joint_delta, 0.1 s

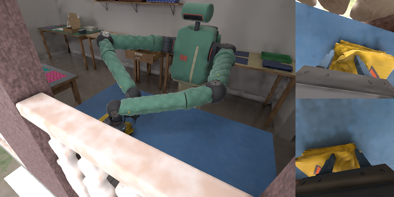R joints 103 33 -118 101 84 -70 68, 815 -136 57, 16 -12 -98, 0 99 -12, 60. L joints 86 8 -94 63 90 -76 -125, 943 -136 57, 5 -12 -99, 0 -99 12, 62. Torso joints 618. Base. Camera 1367 322 725, -72 -42 -56, -51 86 1

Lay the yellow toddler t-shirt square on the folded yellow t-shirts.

R499500500500500501499500 L498500499499500501500499 B500500500
